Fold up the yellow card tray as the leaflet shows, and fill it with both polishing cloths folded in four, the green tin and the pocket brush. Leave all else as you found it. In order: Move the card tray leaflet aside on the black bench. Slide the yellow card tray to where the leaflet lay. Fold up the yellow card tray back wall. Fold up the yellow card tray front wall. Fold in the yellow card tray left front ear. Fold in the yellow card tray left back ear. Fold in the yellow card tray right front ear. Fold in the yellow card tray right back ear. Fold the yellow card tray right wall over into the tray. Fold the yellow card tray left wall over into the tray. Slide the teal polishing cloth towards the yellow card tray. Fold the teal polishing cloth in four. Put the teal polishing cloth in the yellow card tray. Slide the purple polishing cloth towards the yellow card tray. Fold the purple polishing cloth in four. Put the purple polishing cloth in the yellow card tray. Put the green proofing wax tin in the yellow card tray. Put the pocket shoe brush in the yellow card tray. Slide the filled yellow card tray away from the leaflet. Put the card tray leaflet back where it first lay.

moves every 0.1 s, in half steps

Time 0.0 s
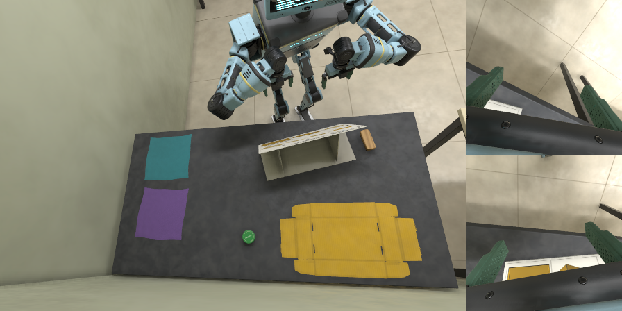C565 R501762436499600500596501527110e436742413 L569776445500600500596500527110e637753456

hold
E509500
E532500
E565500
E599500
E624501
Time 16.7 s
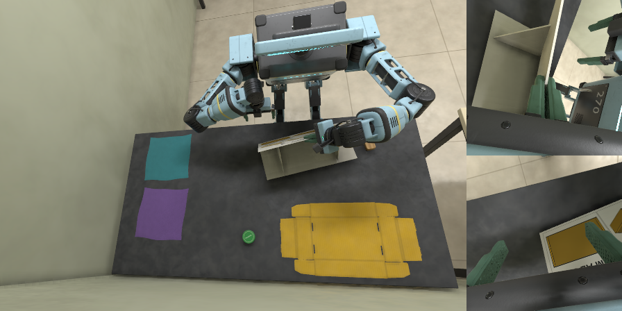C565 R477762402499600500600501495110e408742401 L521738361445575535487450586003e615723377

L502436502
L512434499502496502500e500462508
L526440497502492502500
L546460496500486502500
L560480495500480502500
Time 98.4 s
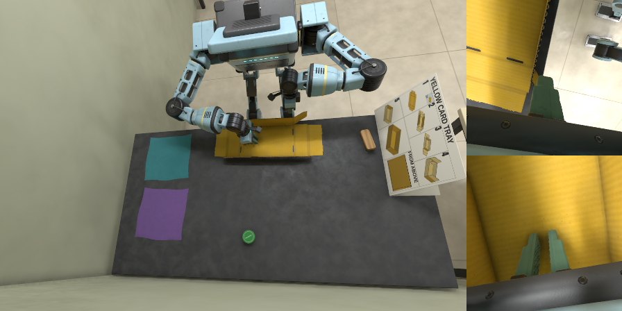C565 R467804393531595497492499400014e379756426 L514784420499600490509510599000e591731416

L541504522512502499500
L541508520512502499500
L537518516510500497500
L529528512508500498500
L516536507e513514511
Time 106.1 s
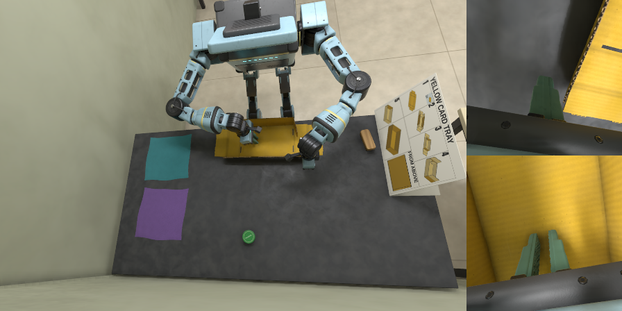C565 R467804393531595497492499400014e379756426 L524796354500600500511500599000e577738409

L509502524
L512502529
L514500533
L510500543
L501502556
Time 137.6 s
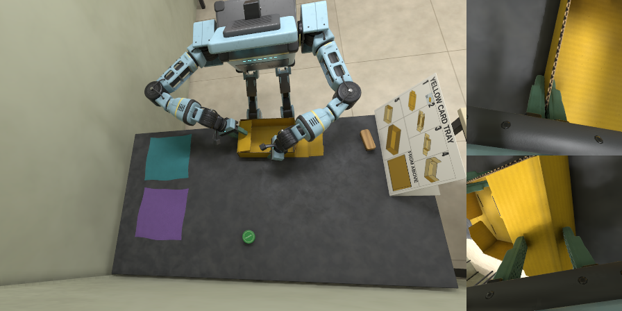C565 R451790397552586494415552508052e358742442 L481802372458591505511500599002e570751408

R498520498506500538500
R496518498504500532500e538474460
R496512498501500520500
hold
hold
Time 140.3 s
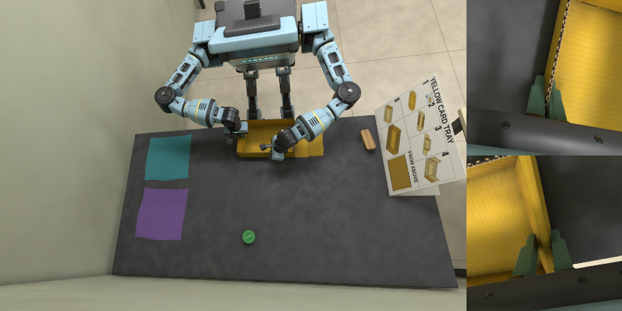C565 R448797397502600500401502510019e375734426 L481802372458591505511500599002e569751408

R492512498
R494508498
R494502498
R494500498
R494498500
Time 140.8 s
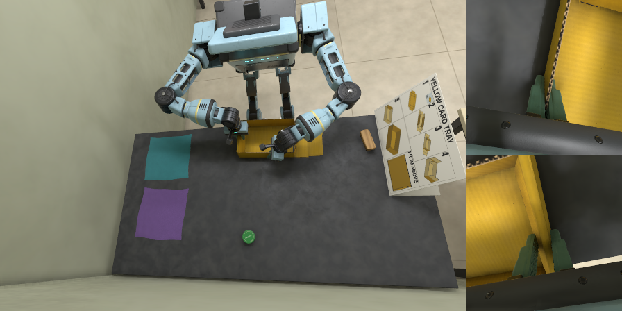C565 R447797397502600500401501511019e375734426 L480802371458591505511500599002e570751408

hold
R496498500500498504490
hold
R494498500
hold
hold
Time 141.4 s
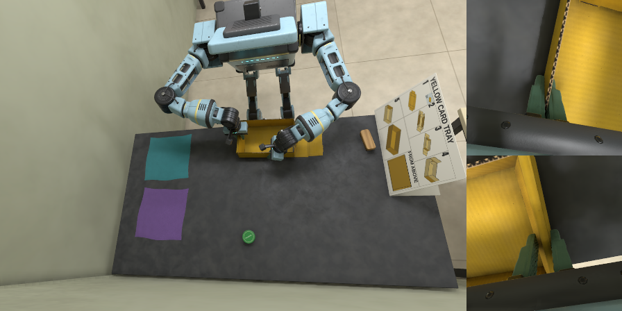C565 R447797397502600500401502510019e375734426 L480802371458591505511500599002e569751408

hold
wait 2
R500500500500500504514
R504502500500500504511
R506508500
R504516500500498504505
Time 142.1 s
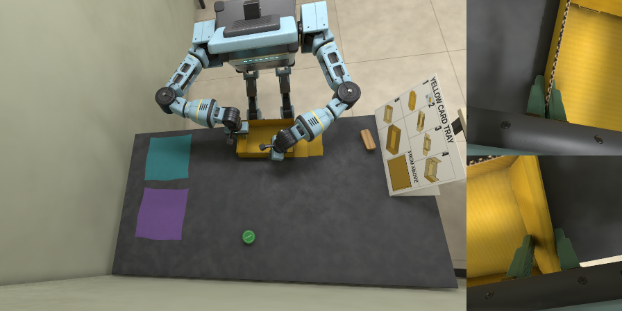C565 R448797397501600500401501510030e376734425 L480802372458591505511500599002e569751408

R504522498
R504524498
R502522498
R500518498
R500512498
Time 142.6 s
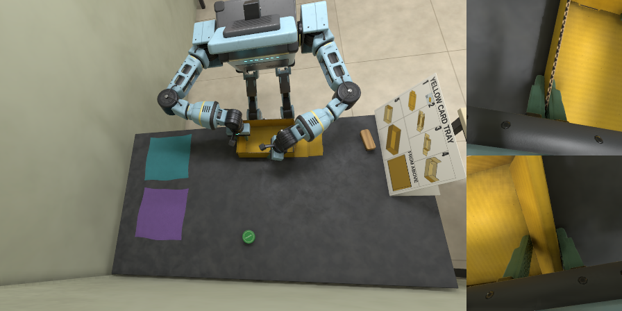C565 R449802397500600500400500510035e377736424 L480802372458591505511500599002e569751408

hold
hold
hold
R496502498500500500493
R494502498500500500486
R492502498
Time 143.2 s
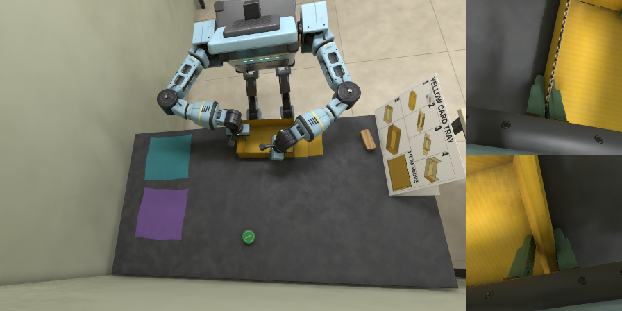C565 R448803397501600500400501510026e377736425 L480802372458591505511500599002e569751408

R494502498500500500490e496492502
R492502498500500502490 Le500502500
R490502499500500504490
R490504499500500504490
R492504498500500504491
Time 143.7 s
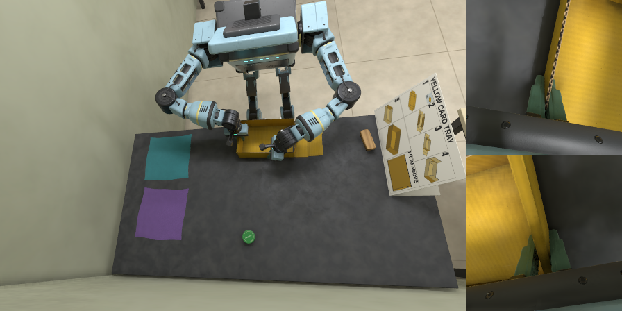C565 R446802397502600500401502510014e375735426 L480802371458591504511500599002e569751408

hold
R496504498500500504494
hold
hold
hold
R500508498
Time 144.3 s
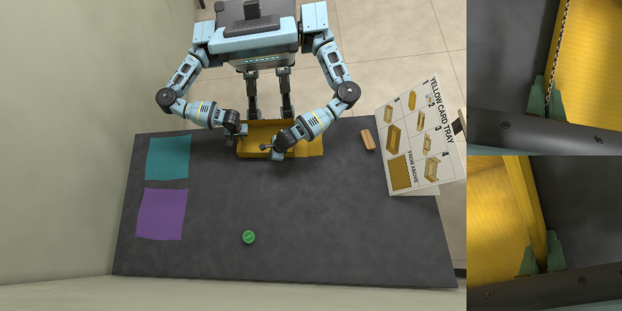C565 R446802397499600500401499511009e375735426 L480802371458591504511500599002e569751408

R500510498
R500514498
R500516498
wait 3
R500512498
R500508498500498498513
R502506498
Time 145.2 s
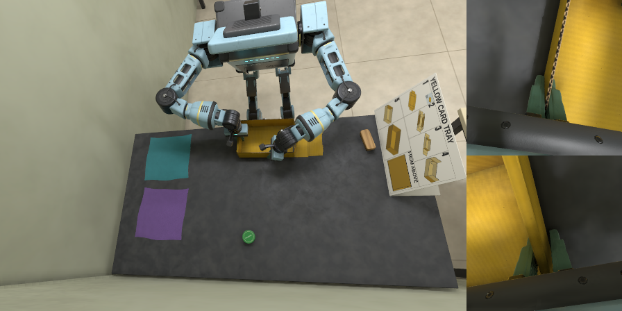C565 R446803397499600501401499510022e375735426 L480802371458591505511500599002e569751408

R504500498
R504498498
hold
hold
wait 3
R500502496
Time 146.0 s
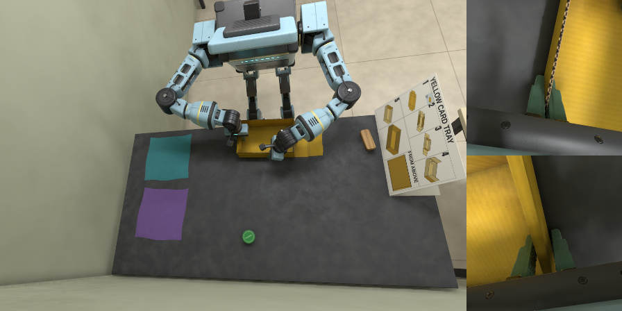C565 R446803397500600500400500510022e375735426 L480802371458591505511500599002e570751408

hold
hold
hold
R500490498
R500476498
R498462498
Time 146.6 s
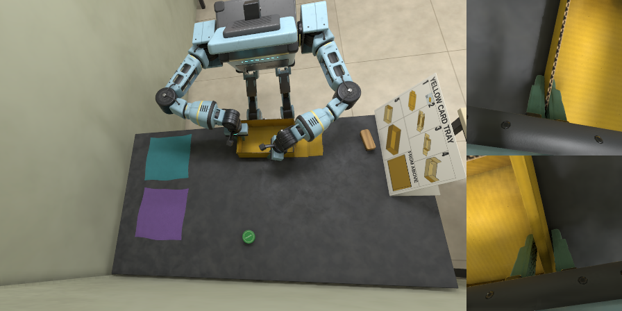C565 R446800397500600500400500510022e375734426 L480802371458591505511500599002e570751408

R498452498
R500448498
R500448498
R498458498
R498470498500500500478
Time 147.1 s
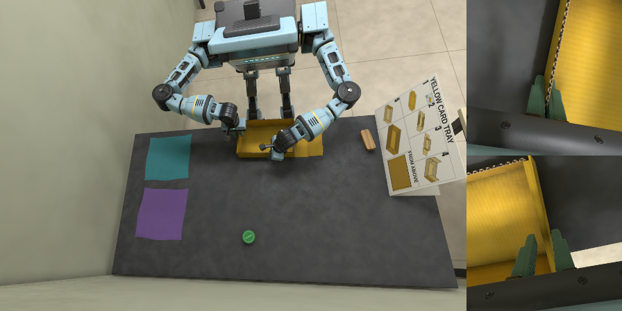C565 R446787397500600500400500510022e375728427 L480802371458591505511500599002e570751408

R498484498
R498494498
R498504498
R498512498
R500516498
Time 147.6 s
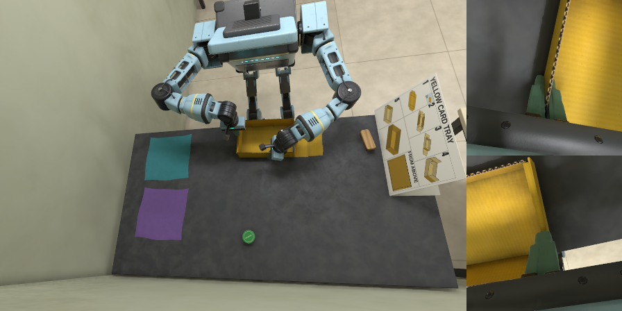C565 R446786397500600500400500510000e374728427 L480802371458591505511500599002e570751408

R500518498
R500518498
R500516498
R500516498e500498500
R500518498e504500498
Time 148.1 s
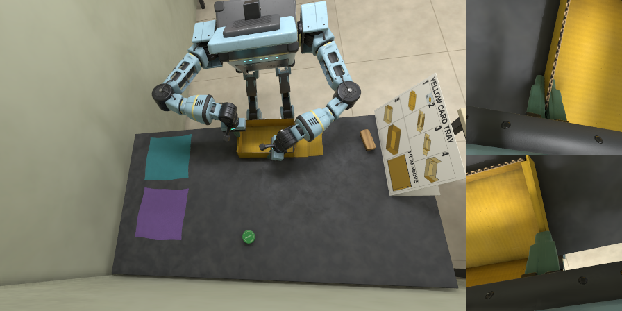C565 R446788397500600500400500510000e374729427 L480802371458591504511500599002e569750408

R498520498
hold
hold
R498510498 L500514500
R498502498 L500510500
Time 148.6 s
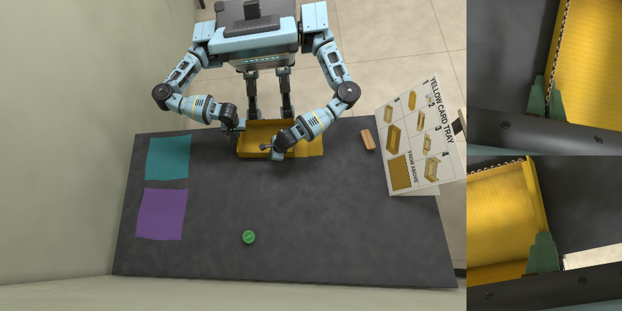C565 R446788397500600500400500510000e374728427 L480802371458591504511500599002e569751408

R498490498 L500506498
R500478498 L500502498502500500522
R500478496498494498500 L500500498
R502486494496486498514 L498494500
R502490492494476496507 L500482500
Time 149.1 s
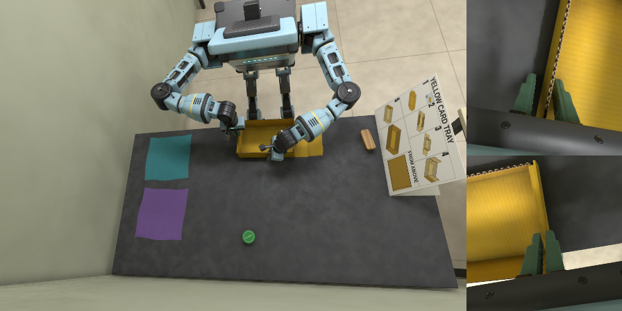C565 R446784396501600498400501503013e374727427 L480802371458591505511499599024e569750408

R503490490492468494500 L504468500
R503490490492466492500 L508450500
R505488488492466492506 L512438501502498502500
R505488488492466492500 L524438507508490504503
R505488488492466492504 L539448510514484505496
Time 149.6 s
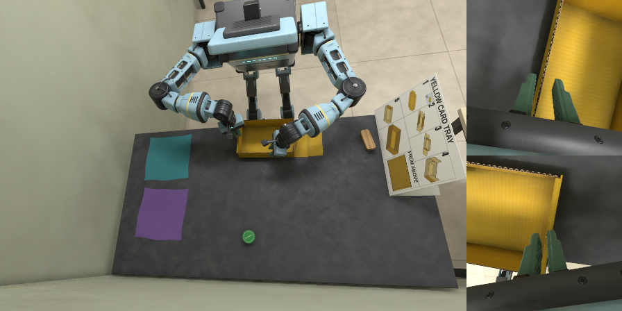C565 R447781393509599492405507471013e371728429 L485788372457590506506496600024e573745408

R507490486492466494500 L549464513520480507500
R511492483492466494503e496500502 L555480515524476507492
R513494483492466492500 L557490517525476509500
R517496483492468492503 L555494517525476509491
R521498479492468492500 L555494517525474509500
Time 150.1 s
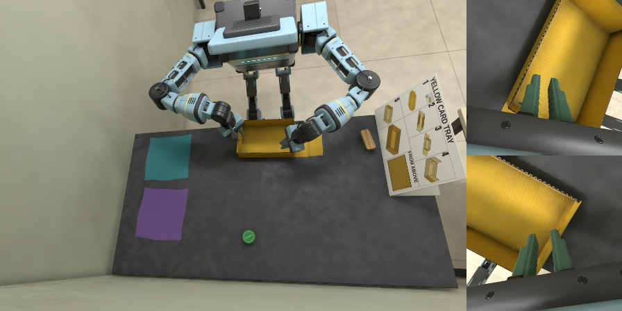C565 R451779388519598489419509442019e371729429 L499783376448584515485474596013e587745414

R525500477492466492503 L555494515524474507497
R527502476490466495500 L555494515525476509500
R529504474490466495504 L555494515525476509500e550500535
R528506472492466492500 L555494517525476509500
R531504474492466492503 L555492515525474509497
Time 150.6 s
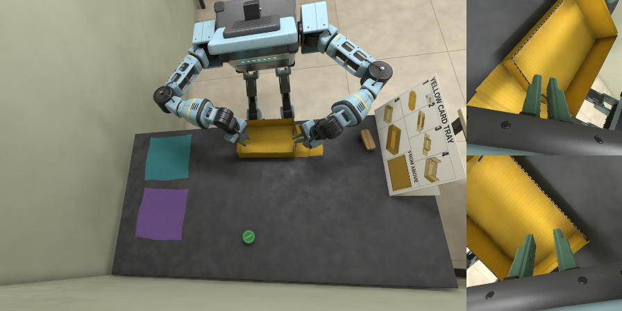C565 R457780382527596489440508421026e375732426 L512781380439577519468455583010e601746423

R529504474492468492500 L555494515525474509500
R531504474492468492503 L553498515524476507495
R529504474492468492500e521508487 L549502513524476507500
R529504474492466492504e525506485 L543508512525476509500
R528506472490466493500 L539514510525474509500
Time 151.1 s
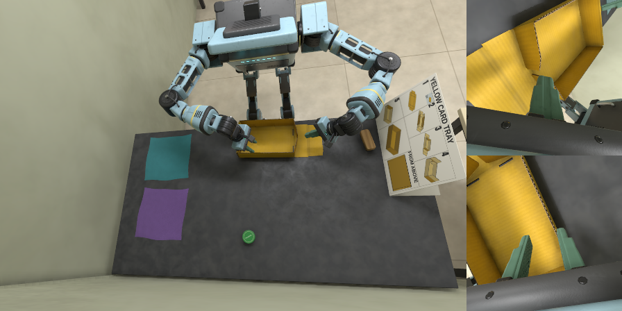C565 R466781375537592493471504404036e381735422 L527782384428567520454433559000e611748434

R531512476492468494500 L537520510525474509500
R529524478492472494500 L533522510525476509500
R525540485494478496500 L531526508524476507500
R518552491 L529530508524474507500
R512556495498498498505 L527530509525474509500
